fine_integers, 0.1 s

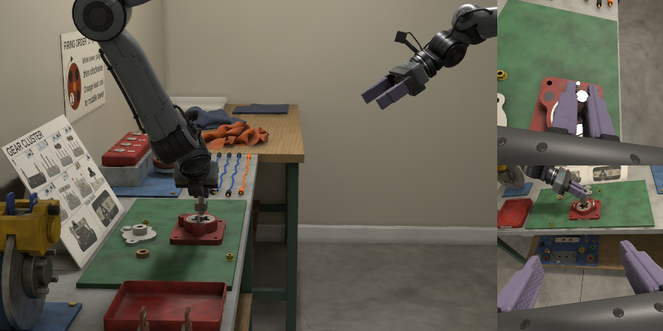R 407 -22 328, -19 81 -55, 98 22 -2, 94. L 336 387 118, 79 0 -62, 0 -100 0, 13. Camera -1254 200 566, 97 5 -23, 5 -100 0
40747,-2153,32822,-14168,-17485,-7444,9400,33577,38656,11791,28247,-23,13699,1323

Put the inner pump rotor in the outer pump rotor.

40769,-2179,32836,-14171,-17490,-7438,9400,33549,38785,10572,28239,-95,13689,29
